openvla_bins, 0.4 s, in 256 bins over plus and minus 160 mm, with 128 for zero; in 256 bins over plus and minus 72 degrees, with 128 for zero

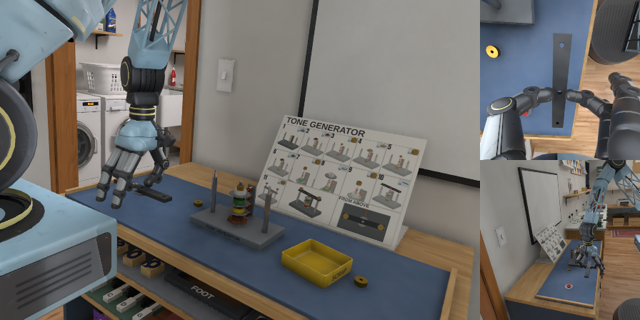R -248 69 902, -8 96 26, -57 17 -80, 18, tips 0 -22 158, 30 97 176, 0 19 160, -30 94 177. Camera 411, 9 -96 -26

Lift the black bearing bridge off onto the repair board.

116 168 140 128 128 128 6 128 128 128 128 128 128 128 129 129 128 128 128
